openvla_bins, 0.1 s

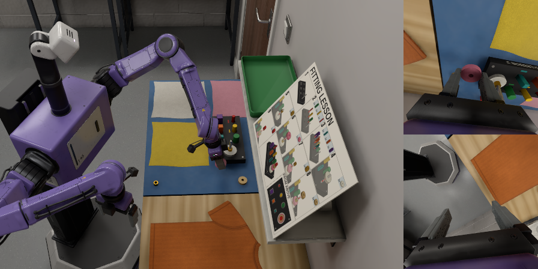R -255 251 1259, -3 66 75, 92 30 -23, 94. L 77 106 1621, 27 63 73, -5 -75 66, 45. Base. Camera 1367, 2 -66 -75

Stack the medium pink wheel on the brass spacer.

128 128 128 128 128 128 255 131 116 127 128 128 128 94 128 128 128
